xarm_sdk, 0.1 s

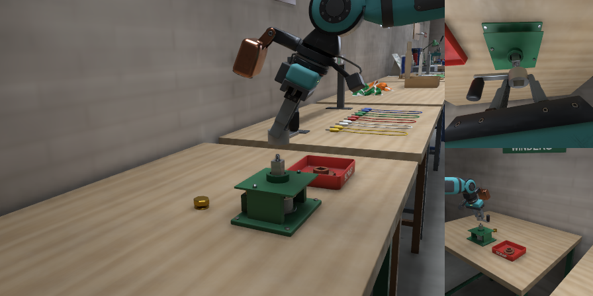R 677 -138 172, 44 -9 -89, 20 98 0, 39. Camera 678 568 302, 15 -96 -23, -99 -14 -5
arm.set_servo_cartesian([676.7, -138.4, 171.6, 179.9, 26.5, 168.6])
arm.set_gripper_position(299)

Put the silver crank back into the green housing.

arm.set_servo_cartesian([679.6, -139.9, 159.2, 179.8, 26.9, 168.1])
arm.set_gripper_position(225)
